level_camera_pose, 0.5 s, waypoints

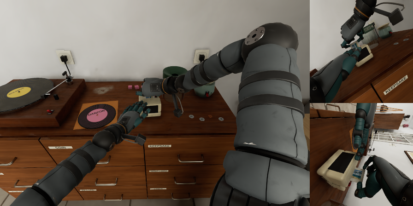R -25 378 569, -11 59 80, -99 -2 -12, 28, tips 15 18 107, 16 77 108, 6 45 63, -10 43 56, -22 42 51. L -57 461 432, 30 86 41, -14 46 -87, 30, tips 55 -104 74, 27 -143 97, 4 -154 101, -18 -145 97, -40 -123 85. Camera 1202, 0 61 79, 100 0 0
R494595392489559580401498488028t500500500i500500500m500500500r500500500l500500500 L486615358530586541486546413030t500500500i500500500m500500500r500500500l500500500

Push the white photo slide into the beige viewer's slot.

R494599392489559580401498488013t499506498i501492498r500499500 L485617357530587538486544411015t501500500i499500500m498513513r500501500l500499500
